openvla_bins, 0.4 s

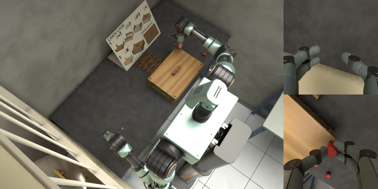R 252 -341 1666, 3 36 93, -13 -92 37, 11, tips 0 -14 145, 12 14 146, -12 14 146. L -181 261 1422, -25 10 96, 76 63 13, 40, tips 0 29 145, 12 -28 147, -12 -28 147. Base. Camera 2368, -2 -38 -93

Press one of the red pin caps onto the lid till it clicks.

128 131 134 127 129 129 0 128 128 128 128 128 128 128 128 128 128 128 128 128 128 128 80 128 128 128 128 128 128 128 128 128 128 128 128
